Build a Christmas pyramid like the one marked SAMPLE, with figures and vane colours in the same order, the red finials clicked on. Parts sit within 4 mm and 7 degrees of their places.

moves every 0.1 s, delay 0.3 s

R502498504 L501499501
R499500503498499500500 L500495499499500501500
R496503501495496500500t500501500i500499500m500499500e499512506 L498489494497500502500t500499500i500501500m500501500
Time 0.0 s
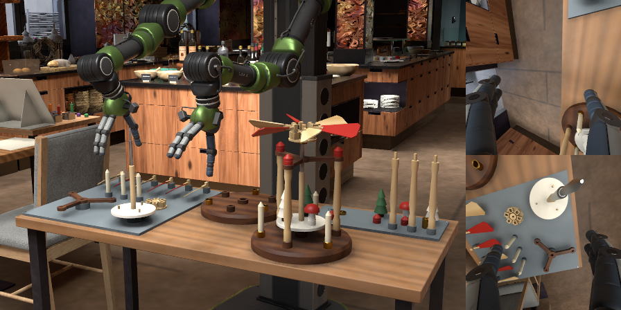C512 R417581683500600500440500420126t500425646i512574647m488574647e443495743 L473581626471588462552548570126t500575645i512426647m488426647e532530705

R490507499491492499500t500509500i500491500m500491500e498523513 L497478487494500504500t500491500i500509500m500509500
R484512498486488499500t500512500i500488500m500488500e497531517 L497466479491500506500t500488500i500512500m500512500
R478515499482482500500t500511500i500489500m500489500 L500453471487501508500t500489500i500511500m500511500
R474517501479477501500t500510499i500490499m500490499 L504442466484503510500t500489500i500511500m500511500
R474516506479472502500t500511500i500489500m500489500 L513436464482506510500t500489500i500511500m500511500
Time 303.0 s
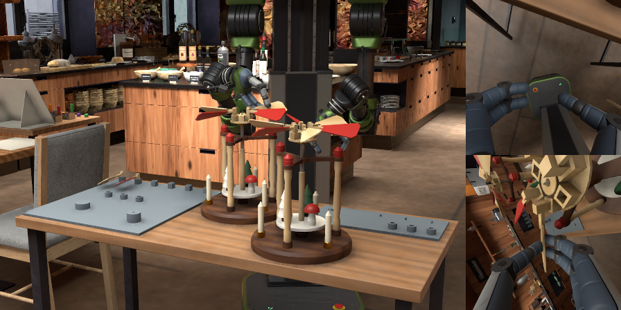C512 R522556703559556442475581553000t500493645i512507646m488506647e504588814 L575605758491599486404496529040t500529629i512472631m488472630e620590833

Rt500499500i500502500m500501500
Rt500498500i500503500m500503500
R500498502t500497499i500504499m500504499
R499498503t500494500i500506500m500508500
R495495507t500494500
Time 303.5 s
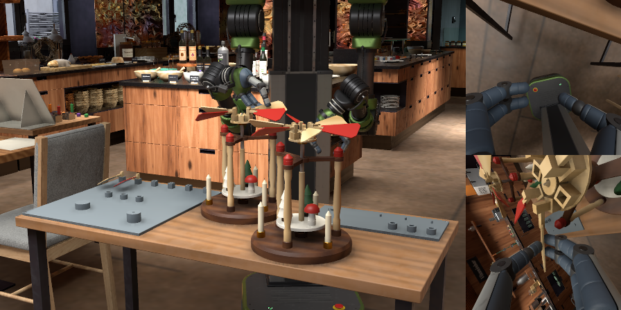C512 R521556704559556442475581553000t500491645i512509646m488507647e504588814 L575605757491599486404496529040t500529629i512472631m488472630e620590833

R489492512m500505500
R481486519500501504500
R474483522500502510500
R469483519500505519500
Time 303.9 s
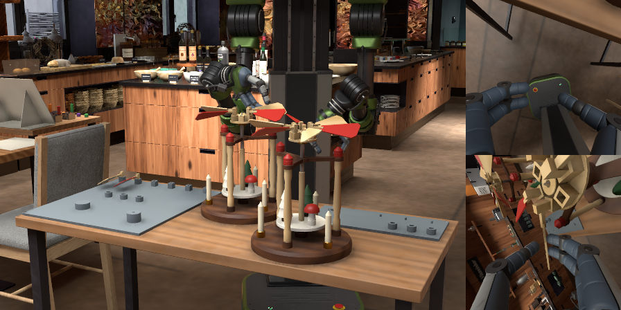C512 R520555705559556442475581553013t500485645i512514646m488515647e504588814 L575605757491599486404496529040t500529629i512472631m488472630e620590833

R467486513500508527500
R466491507499509533500
R464495504497509536500
R462498502496508537500
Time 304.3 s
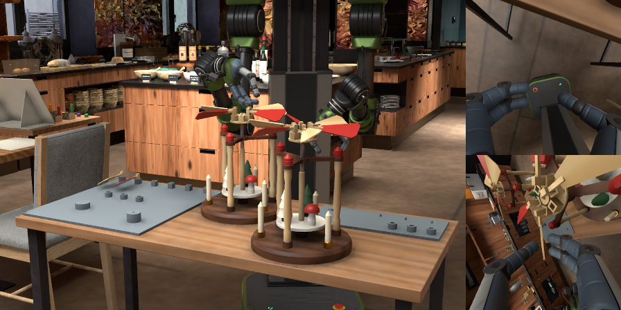C512 R511550711549563440467577554014t500484645i512515646m488516647e502587813 L575605758491599486404496529040t500529629i512472631m488472630e620590833

R461499502496506538500
R461498503496504538500
R461498503497502538500
R462498504498501538500
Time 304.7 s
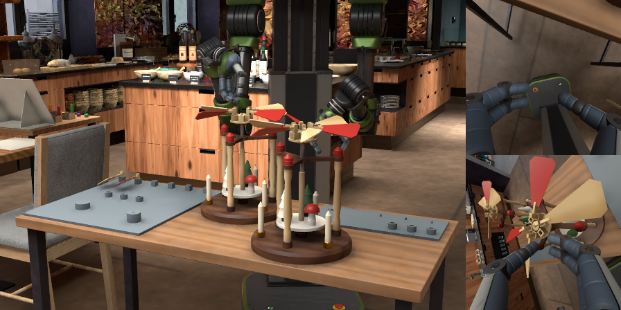C512 R498549712514574435444561556014t500484645i512515646m488516647e500586809 L575605757491599486404496529040t500529629i512472631m488472630e620590833

R463498505499500538500
R464498506501499538500
R464499507503498538500
R465500508505498538500
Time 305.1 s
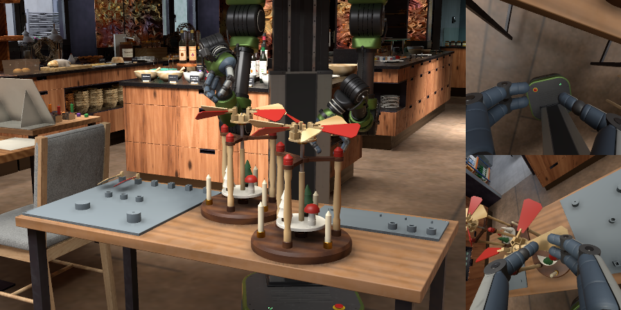C512 R483549712477569432423529556014t500484645i512515646m488516647e500586807 L575605757491599486404496529040t500529629i512472631m488472630e620590833

R466502509507497538500
R469503510509496537500
R470505511512495536500
R472507512514495535500
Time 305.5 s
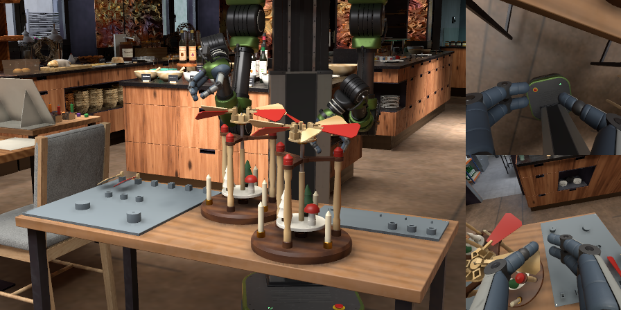C512 R470549715451556434417491554014t500484645i512515646m488516647e501586808 L575605757491599486404496529040t500529629i512472631m488472630e620590833

R474510512516494534500
R477513513518493533500
R479514514520492531500
R481516514522491530500
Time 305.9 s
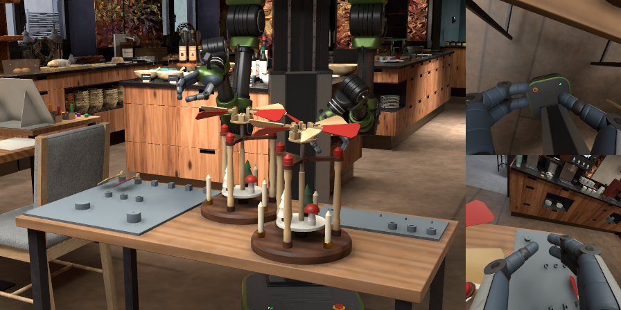C512 R461551718436544437424455547014t500484645i512515646m488516647e501587810 L575605758491599486404496529040t500529629i512472631m488472630e620590833

R483516513522491528500
R485515511521491525500
R488514510519492521500
R492511508516493515500
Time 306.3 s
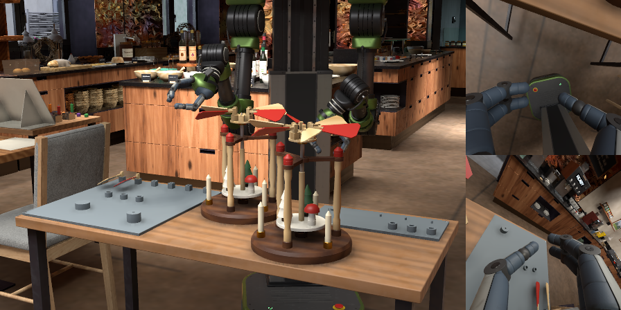C512 R453556722428532439445419522014t500484645i512515646m488516647e503588815 L575605758491599486404496529040t500529629i512472631m488472630e620590833

R495508506512495511500
R497504503
hold
R500500501
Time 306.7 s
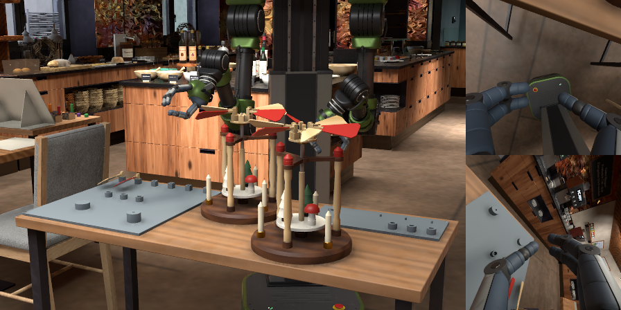C512 R449560725427529439461408503014t500484645i512515646m488516647e504588817 L575605758491599486404496529040t500529629i512472631m488472630e620590833

hold
R501499501500500500500
hold
R500500502501499501500
R499502503504498504500
R497505505508496507500
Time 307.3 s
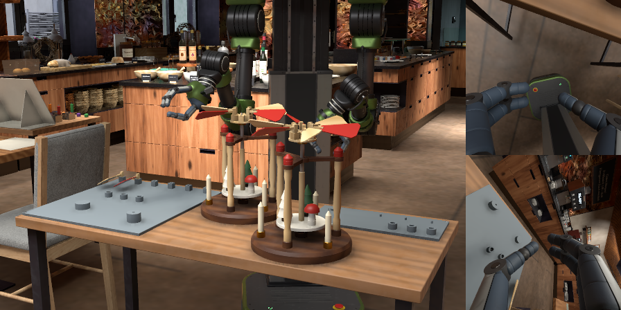C512 R449561725427529439464407499014t500484645i512515646m488516647e504588817 L575605757491599486404496529040t500529629i512472631m488472630e620590833

R495509506513493511500
R493513507518491514500
R491517508523489517500
R490520509526488518500
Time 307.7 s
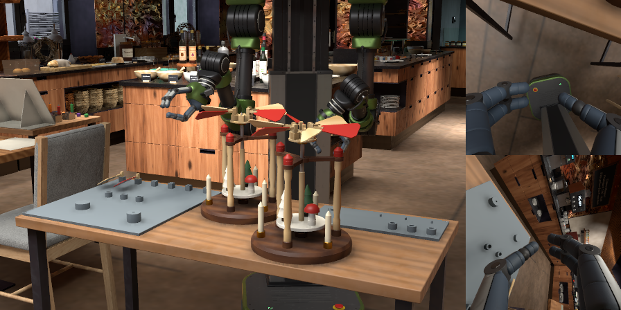C512 R448562726427529438469405492014t500484645i512515646m488516647e505588818 L575605757491599486404496529040t500529629i512472631m488472630e620590833

R490522509529487519500
R490523509530486518500
R490523509531486517500
R490524510532486516500
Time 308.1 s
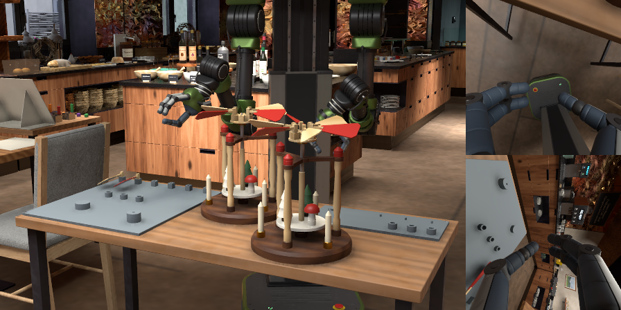C512 R445568728430531436490407465014t500484645i512515646m488516647e505589820 L575605758491599486404496529040t500529629i512472631m488472630e620590833

R490524510533486515500
R490525510533486513500
R490525510534487512500
R490525511534487512500
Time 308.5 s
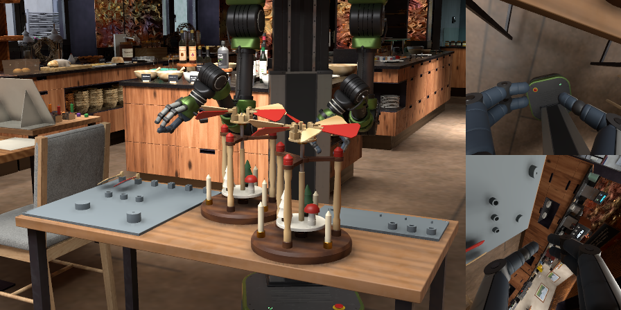C512 R441577731433542438519429432014t500484645i512515646m488516647e506589821 L575605757491599486404496529040t500529629i512472631m488472630e620590833

R489525511534487511500
R489525512535488510500
R488525511535488509500
R489524511535488509500
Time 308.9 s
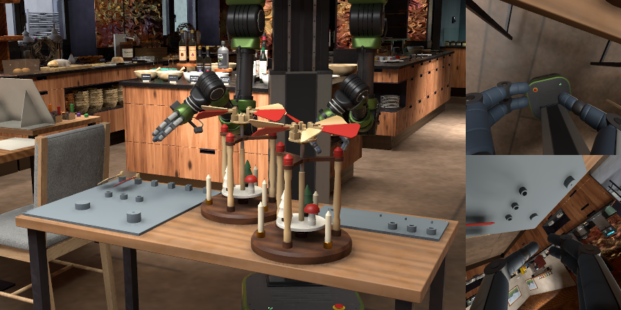C512 R438585734436554446536459416014t500484645i512515646m488516647e506589821 L575605757491599486404496529040t500529629i512472631m488472630e620590833

R488523510535488508500
R488522510536489508500
R487520509536489507500
R487520509536490507500
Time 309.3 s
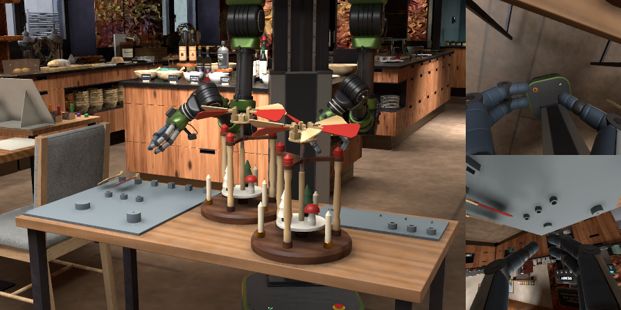C512 R434594738436567461551499414014t500484645i512515646m488516647e505589820 L575605757491599486404496529040t500529629i512472631m488472630e620590833

R486520509536491506500
R486521509537493505500
R485522508537496504500
R484524508537499504500
